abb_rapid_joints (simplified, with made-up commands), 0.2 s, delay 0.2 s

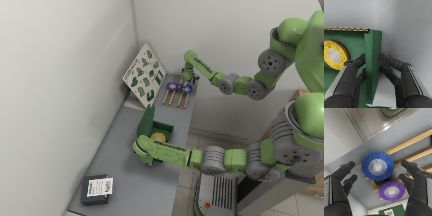R joints 35 3 45 52 43 -124 -56, 462 -464 52, 0 0 -100, 44 90 0, 106, tips 19 -61 146, 18 61 146, -18 61 146, -18 -61 146. L joints -2 8 40 43 50 -111 -54, 559 122 17, 0 -24 -97, 4 97 -24, 4, tips 18 10 146, 18 -11 146, -18 -11 147, -18 9 145. Torso joints 757. Base. Camera 366 562 1016, 17 -62 -77, -97 -26 -1
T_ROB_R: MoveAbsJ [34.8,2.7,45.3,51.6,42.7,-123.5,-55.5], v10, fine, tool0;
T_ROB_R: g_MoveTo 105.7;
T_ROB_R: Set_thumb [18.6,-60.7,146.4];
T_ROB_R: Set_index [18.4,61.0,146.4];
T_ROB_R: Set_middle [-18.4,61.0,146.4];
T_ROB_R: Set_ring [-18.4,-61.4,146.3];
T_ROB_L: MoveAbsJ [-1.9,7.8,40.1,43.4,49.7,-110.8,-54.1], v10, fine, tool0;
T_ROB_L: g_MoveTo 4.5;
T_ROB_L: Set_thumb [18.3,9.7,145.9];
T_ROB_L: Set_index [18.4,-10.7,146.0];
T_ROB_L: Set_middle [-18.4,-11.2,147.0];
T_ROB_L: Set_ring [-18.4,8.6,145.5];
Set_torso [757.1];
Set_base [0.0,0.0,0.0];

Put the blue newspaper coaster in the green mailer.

T_ROB_R: MoveAbsJ [34.6,3.7,43.1,51.0,41.1,-120.8,-56.9], v50, fine, tool0;
T_ROB_R: g_MoveTo 82.3;
T_ROB_R: Set_thumb [18.6,-48.6,146.4];
T_ROB_R: Set_index [18.4,47.9,146.4];
T_ROB_R: Set_middle [-18.4,48.0,146.4];
T_ROB_R: Set_ring [-18.4,-48.2,146.3];
T_ROB_L: MoveAbsJ [-1.9,8.1,39.8,43.2,49.6,-110.6,-54.3], v10, fine, tool0;
T_ROB_L: g_MoveTo 0.0;
T_ROB_L: Set_thumb [18.2,-0.5,141.7];
T_ROB_L: Set_index [18.4,9.1,136.1];
T_ROB_L: Set_middle [-18.4,8.7,138.0];
T_ROB_L: Set_ring [-18.4,-11.9,135.0];
Set_base [0.1,0.0,0.0];
